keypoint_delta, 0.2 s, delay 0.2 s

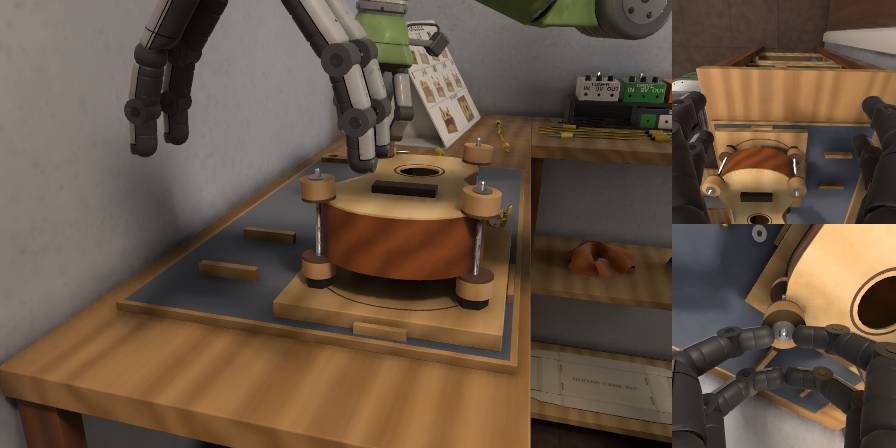R 37 153 716, -10 99 -2, 35 2 -94, 12, tips 19 -14 130, 18 14 130, -18 7 130, -18 -7 130. L -48 73 361, 0 100 0, -95 0 30, 126, tips 18 71 147, 18 -71 147, -18 -71 147, -18 71 147. Base. Camera 293, 0 34 94, 100 0 0

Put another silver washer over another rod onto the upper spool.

R503477504495499517508500484t500493500i500509500m500513500r500487500 L500500500504500499495500501t500500500i500500500m500500500r500499500 B500500500
